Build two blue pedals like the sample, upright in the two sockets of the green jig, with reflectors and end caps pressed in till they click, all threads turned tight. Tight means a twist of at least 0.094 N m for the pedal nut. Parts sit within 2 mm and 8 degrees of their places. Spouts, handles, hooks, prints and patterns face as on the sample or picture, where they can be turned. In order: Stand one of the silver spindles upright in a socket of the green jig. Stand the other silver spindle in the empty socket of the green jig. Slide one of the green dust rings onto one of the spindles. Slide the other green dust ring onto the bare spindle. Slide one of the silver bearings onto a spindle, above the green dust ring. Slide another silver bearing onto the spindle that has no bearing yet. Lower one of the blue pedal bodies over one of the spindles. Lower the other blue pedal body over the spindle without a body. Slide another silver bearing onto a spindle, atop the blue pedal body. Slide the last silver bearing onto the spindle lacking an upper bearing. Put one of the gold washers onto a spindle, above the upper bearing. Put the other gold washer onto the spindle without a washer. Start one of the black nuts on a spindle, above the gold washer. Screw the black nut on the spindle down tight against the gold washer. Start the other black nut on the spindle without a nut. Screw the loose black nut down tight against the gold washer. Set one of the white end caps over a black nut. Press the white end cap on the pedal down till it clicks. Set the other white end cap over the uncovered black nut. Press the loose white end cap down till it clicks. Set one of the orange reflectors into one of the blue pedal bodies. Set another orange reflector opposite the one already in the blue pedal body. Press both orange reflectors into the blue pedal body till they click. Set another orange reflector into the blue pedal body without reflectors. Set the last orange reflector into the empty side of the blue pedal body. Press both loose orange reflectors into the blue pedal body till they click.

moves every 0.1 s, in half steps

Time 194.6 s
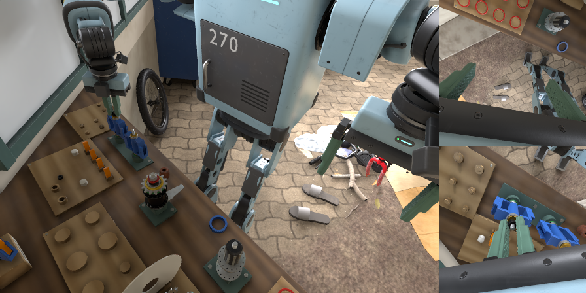C544 R432623408500600500600500492012e402553477 L560571306500600500422500562110e635516325

R500500500500546500500
R500500500500594500500e500500498
R500500500500612500500
R500500500500612498500
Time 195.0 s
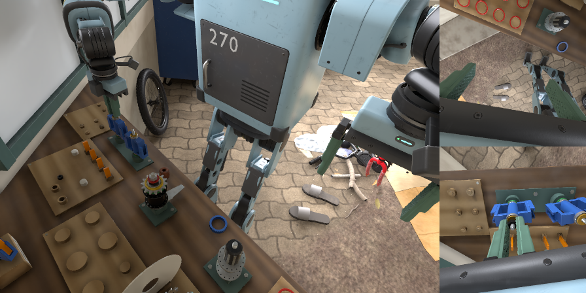C544 R431623408500600500575500434012e402553477 L560571306500600500422500562110e635516325

R500500500500612498500
R500500500500614500500
R500500500500614500500
R500500500500614500500e500502502
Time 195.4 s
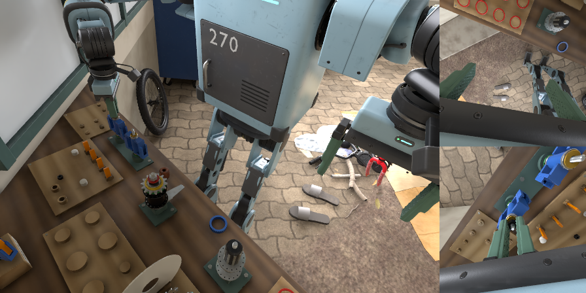C544 R431623408500600500501500400012e403555478 L560571306500600500422500562110e635516325

R500500500500614500500
R500500500500614500500
R500500500498612500500
R500500500498612500500
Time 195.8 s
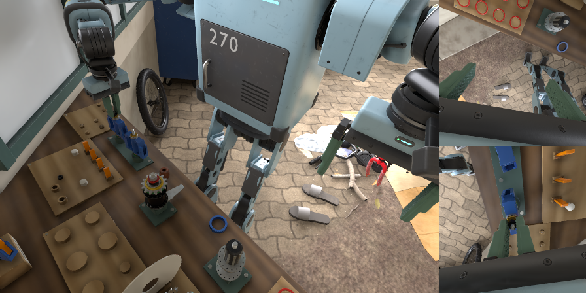C544 R431623408500600500427500432012e403556478 L560571306500600500422500562110e635516325

R500500500500612500500e500502502
R500500500500614498500
R500500500498614498500
R500500500500614500500
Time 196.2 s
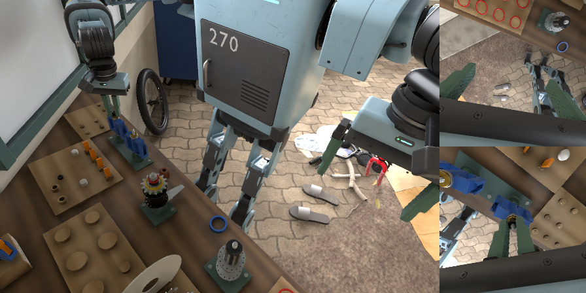C544 R431623408500600500400500498012e403557479 L560571306500600500422500562110e635515325

R502500500500614500500
R502500500500614500500e500504500
R500500500498614500500
R500500500498612498500
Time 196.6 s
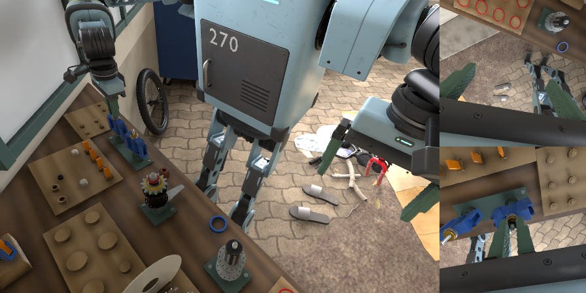C544 R431623408500600500440500580012e404559479 L560571306500600500422500562110e635515325

R500500500498612498500
R500500500500614500500
R500500500500614500500e500504500
R500500500498610500500
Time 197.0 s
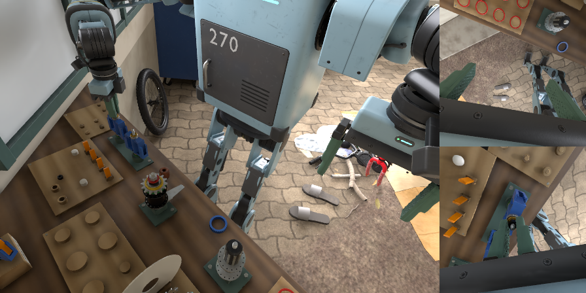C544 R431623408500600500519500598012e404561479 L560571306500600500422500562110e635516325

R500500500498590500500
R500500500500566500510
R500500500500538500509
hold
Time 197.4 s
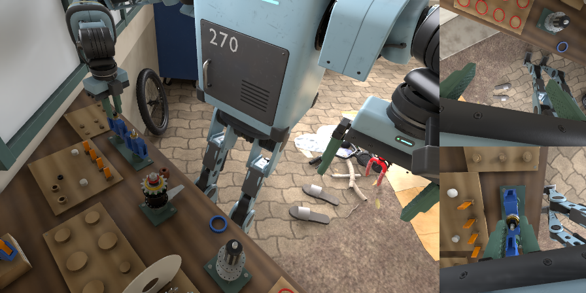C544 R431623408500600500557500582021e404562479 L560571306500600500422500562110e635516325

R500500500
hold
hold
R500500500500454500500
R500500500500406500500
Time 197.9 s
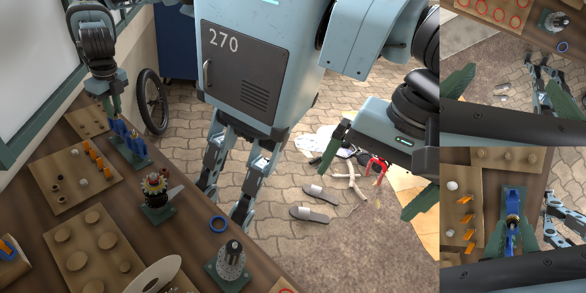C544 R431623408500600500537500593021e404562479 L560571306500600500422500562110e635516325

R500500500500388500500e496488498
R500500500500388500500
R500500500502386500500
R500498500502386502500
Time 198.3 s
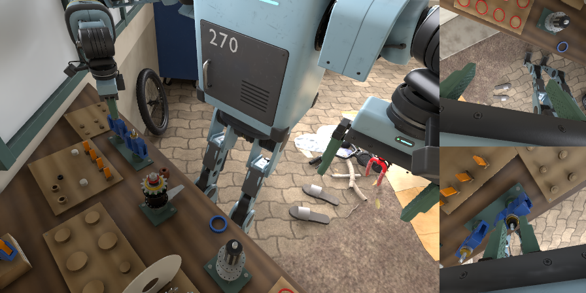C544 R431623408500600500466500594021e404560479 L560571306500600500422500562110e635516324

R500500500500386500500
R500500500500386500500e498488498
R500500500500386500500
R500500500500386500500
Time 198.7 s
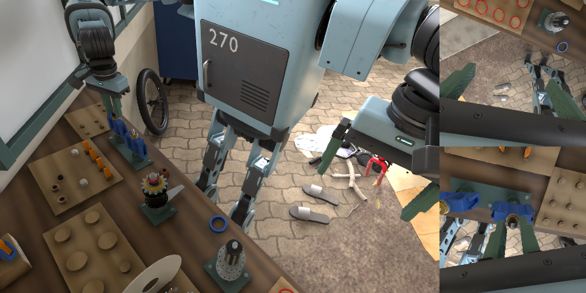C544 R432623408500600500404500528021e403558479 L560571306500600500422500562110e635516325

R500500500502388502500
R500500500500388502500
R500500500500386500500e498488496
R500500500500386500500
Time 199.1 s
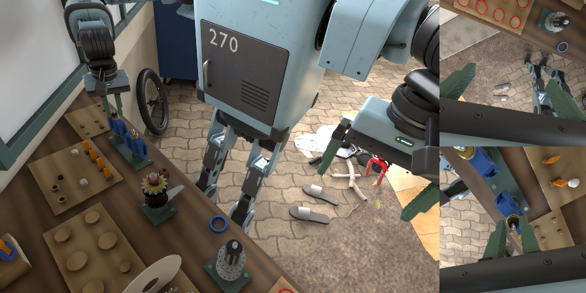C544 R431623408500600500415500447021e403557478 L560571306500600500422500562110e635516325

R500500500500388502500
R500500500502388502500
R500500500502386500500
R500500500500386500500
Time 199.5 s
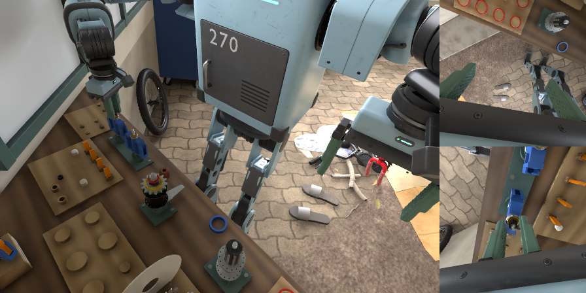C544 R432623408500600500472500404021e403556478 L560571306500600500422500562110e635516325

R500500500500386500500e498488498
R500500500500388500500
R500500500500386500500
R500500500500386500500
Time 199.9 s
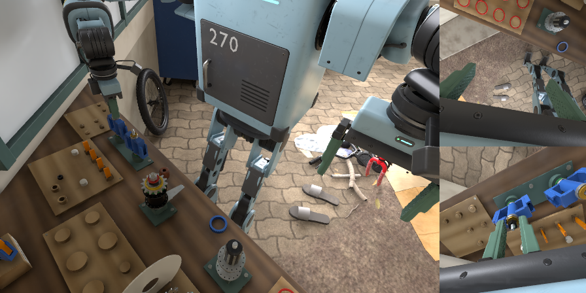C544 R432623408500600500561500421021e402554477 L560571306500600500422500562110e635515325

R500500500500388502500
R500500500500390502500
R500500500500408500500e498490496
R500500500500432500500
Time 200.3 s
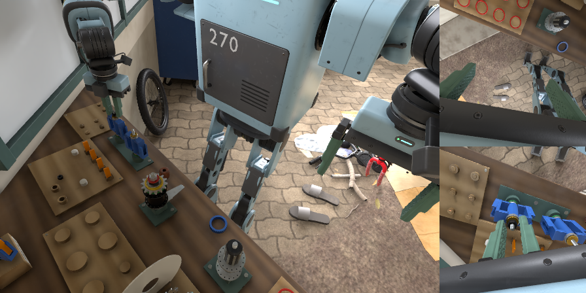C544 R432623408500600500597500476021e402553477 L560571306500600500422500562110e635516325

R500500500500464500500
R500500500500486500500
hold
R500500500500500500479
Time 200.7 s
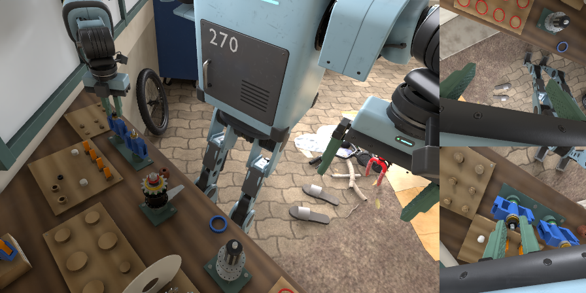C544 R431623408500600500600500492021e402552477 L560571306500600500422500562110e635516325

hold
hold
hold
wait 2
R500500500500548500500
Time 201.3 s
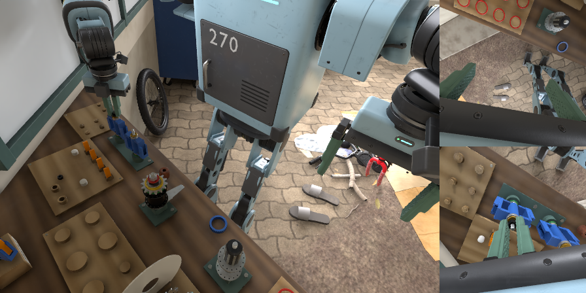C544 R431623408500600500600500492012e402552477 L560571306500600500422500562110e635516325

R500500500500594500500
R500500500500612500500
R500500500500612500500
R500500500500612498500e500502500
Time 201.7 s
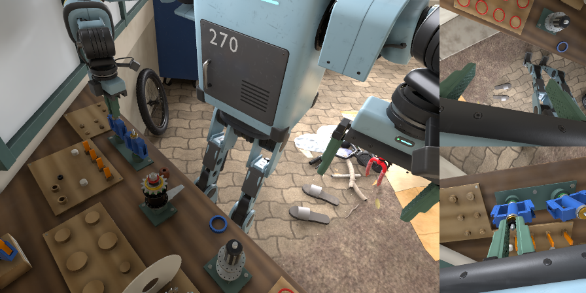C544 R431623408500600500568500427012e402554477 L560571306500600500422500562110e635516325

R500500500500614498500
R500500500500614500500
R500500500500614500500
R500500500498614500500
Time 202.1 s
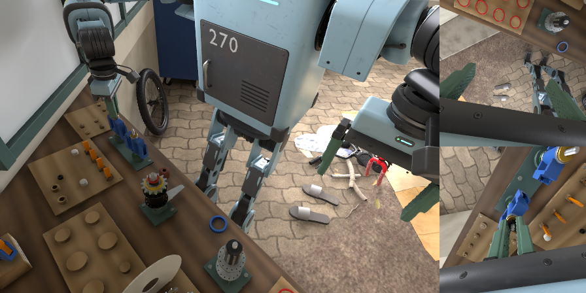C544 R431623408500600500502500400012e403555478 L560571306500600500422500562110e635516324

R500500500498614500500e502502502
R500500500500614500500
R500500500500614498500
R500500500498612500500
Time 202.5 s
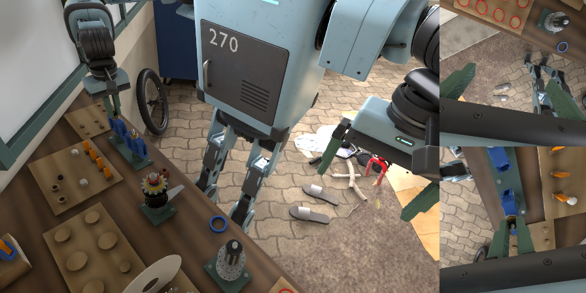C544 R431623408500600500420500440012e403556478 L560571306500600500422500562110e635516325

R500500500498614500500
R500500500500614500500
R500500500500612498500e500502500
R500500500500614498500
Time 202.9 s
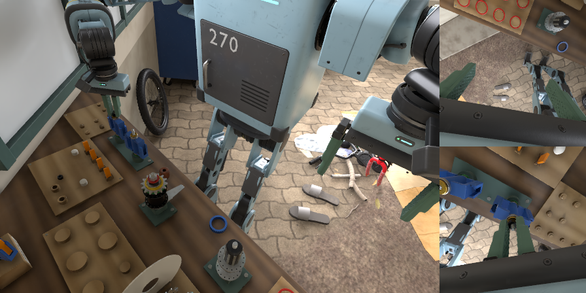C544 R431623408500600500400500509012e403558478 L560571306500600500422500562110e635516325

R500500500500614500500
R500500500500612500500
R500500500498612500500
R500500500498614500500e502502502
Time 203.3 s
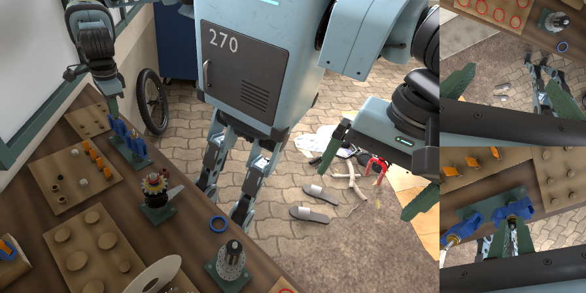C544 R431623408500600500449500586012e404560479 L560571306500600500422500562110e635516325

R500500500500614500500
R500500500500614500500
R500500500500608500500
R500500500498590500500
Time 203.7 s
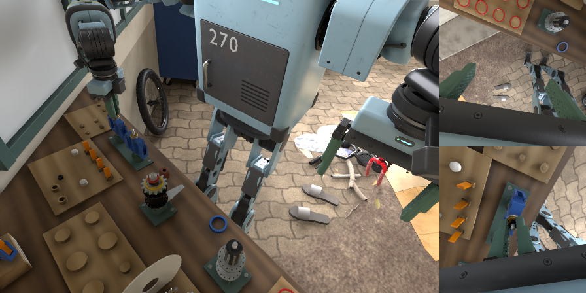C544 R431623408500600500528500596012e404561479 L560571306500600500422500562110e635516325

R500500500500568500510
R500500500500538500509
hold
R500500500500502500500
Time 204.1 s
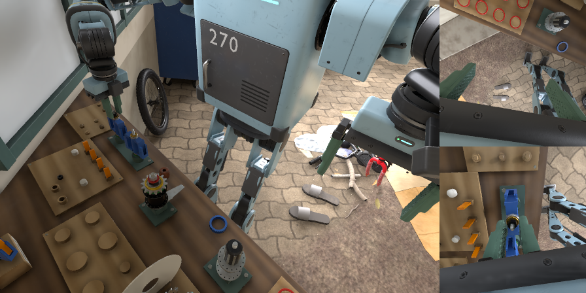C544 R431623408500600500557500582021e405562479 L560571306500600500422500562110e635516325

hold
hold
R500500500500452500500e496490500
R500500500500406500500
